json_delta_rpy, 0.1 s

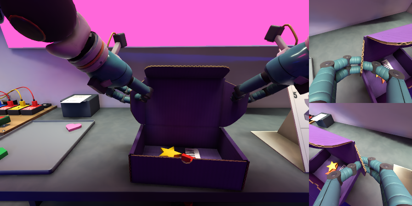R 537 -194 157, 69 33 -64, 44 -90 0, 0, tips 0 -6 144, 12 6 146, -12 11 147. L 558 43 147, 66 -38 -65, -50 -87 0, 0, tips 0 10 129, 12 -5 130, -12 -5 130. Base. Head 0 17. Camera 201 0 247, 96 0 -30, 0 -100 0

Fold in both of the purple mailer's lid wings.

{"right": {"position": {"x": -2.0, "y": 6.1, "z": 0.1}, "rotation": {"roll": 0.2, "pitch": 0.0, "yaw": -4.2}}, "left": {"position": {"x": -2.8, "y": -3.5, "z": 0.1}, "rotation": {"roll": -0.5, "pitch": 0.0, "yaw": 4.1}}}
